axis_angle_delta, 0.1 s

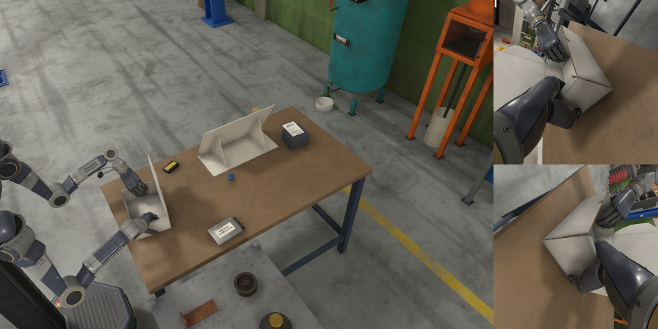R 515 -79 820, 51 -4 -86, 3 100 -3, 4, tips 16 33 124, 21 52 125, 5 51 125, -12 50 120, -27 48 109. L 528 162 830, 38 -10 -92, 6 99 -9, 4, tips 13 -38 121, 20 -56 123, 4 -58 123, -12 -60 121, -28 -61 109. Base. Camera 419 -1184 2186, 34 64 -69, 86 -50 -4

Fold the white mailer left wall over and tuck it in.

right position: 0.1 0.2 0.0; rotation: 1.00 0.01 -0.07 0.4; gripper: 0.0; thumb: -0.1 2.9 -1.3; index: -0.1 -0.4 -0.2; middle: 0.0 -1.2 -0.7; ring: 0.1 -0.4 -0.2; little: 0.1 -0.2 -0.1
left position: 0.9 -0.1 -1.6; rotation: -0.58 -0.65 -0.49 7.2; gripper: 0.0; thumb: 0.3 -0.9 -0.2; index: 0.0 0.2 0.0; middle: -0.1 0.0 0.0; ring: 0.0 0.1 0.0; little: 0.0 0.2 0.0
base: 0.0 0.0 0.0
